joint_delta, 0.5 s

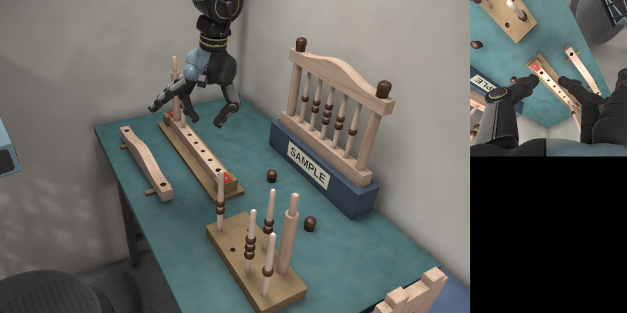R joints 60 28 44 111 -21 54 -138, 582 -236 285, -5 6 -100, -67 74 8, 36, tips 0 -31 176, 30 124 157, 0 29 178, -30 125 157. Torso joints 536. Base. Camera 145 -923 758, 49 64 -59, 81 -59 4

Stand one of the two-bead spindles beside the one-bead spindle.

R551511445477515490534501t500500500i500500500m500500500r500500500 B500500500
